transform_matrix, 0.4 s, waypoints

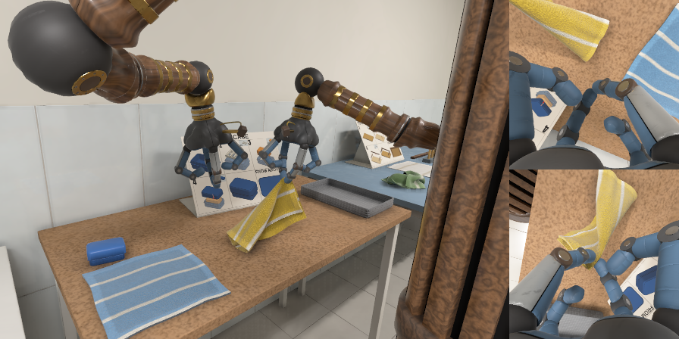R 478 47 1017, 4 17 -98, 99 -12 2, 3, tips 0 -10 178, 34 0 132, 1 12 179, -34 0 132. L 508 264 1017, -1 -18 -98, -99 13 -1, 0, tips 0 10 178, 34 0 132, 0 -7 176, -34 0 132. Base. Camera -284 550 1292, 86 -44 -27, -45 -89 4
right matrix: 0.120 0.992 0.037 0.478 0.978 -0.125 0.170 0.047 0.173 0.016 -0.985 1.017; gripper: 0.003; thumb: 0.000 -0.010 0.178; index: 0.034 0.000 0.132; middle: 0.001 0.012 0.179; ring: -0.034 0.000 0.132
left matrix: -0.126 -0.992 -0.010 0.508 -0.976 0.126 -0.178 0.264 0.177 -0.013 -0.984 1.017; gripper: 0.000; thumb: 0.000 0.010 0.178; index: 0.034 0.000 0.132; middle: 0.000 -0.007 0.176; ring: -0.034 0.000 0.132
base: 0.000 0.000 0.000

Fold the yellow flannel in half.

right matrix: 0.121 0.992 0.036 0.480 0.978 -0.125 0.165 0.045 0.168 0.015 -0.986 1.017; gripper: 0.000; thumb: 0.000 -0.007 0.177; middle: 0.000 0.003 0.174; ring: -0.035 0.000 0.132
left matrix: -0.126 -0.992 -0.013 0.510 -0.977 0.127 -0.173 0.262 0.174 -0.010 -0.985 1.017; thumb: 0.000 0.007 0.177; middle: 0.000 -0.003 0.174
base: 0.029 -0.059 -0.198
